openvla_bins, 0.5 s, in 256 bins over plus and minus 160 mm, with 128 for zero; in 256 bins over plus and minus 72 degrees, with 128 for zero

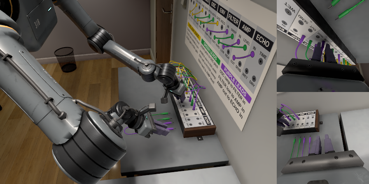R 101 148 777, 80 35 48, 19 61 -77, 16. L 207 27 969, 44 49 76, -68 -37 63, 16. Base. Camera 729, -5 -78 -63

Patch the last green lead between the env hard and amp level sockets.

128 128 128 128 128 128 43 124 124 121 128 128 128 43 128 128 128
